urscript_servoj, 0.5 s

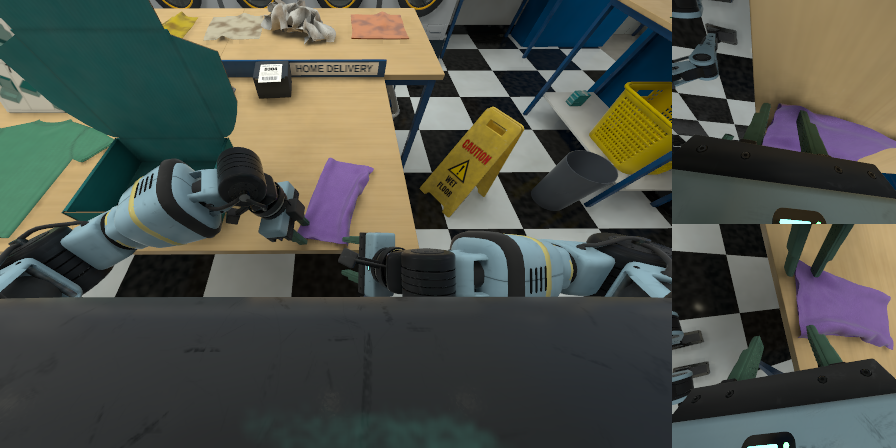R joints 77 38 -87 139 -158 73 4, 359 -28 25, 45 47 -76, 87 -3 49, 62. L joints 76 36 -64 117 -113 84 -23, 424 78 19, 4 -34 -94, 100 -6 6, 38. Torso joints 416. Base. Head 0 60. Camera 176 0 486, 50 0 -87, 0 -100 0
servoj([1.3494, 0.6617, -1.5167, 2.4275, -2.7492, 1.2743, 0.0683]) # right
rq_move(112) # right
servoj([1.3344, 0.6244, -1.1237, 2.0374, -1.9795, 1.4654, -0.4053]) # left
rq_move(167) # left
set_torso([0.416])
set_base([0.000, 0.000, 0.0000])
set_head([-0.0013, 1.0486])

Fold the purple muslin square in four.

servoj([1.3277, 0.6241, -1.1279, 2.0325, -1.9874, 1.4576, -0.4101]) # left
rq_move(190) # left
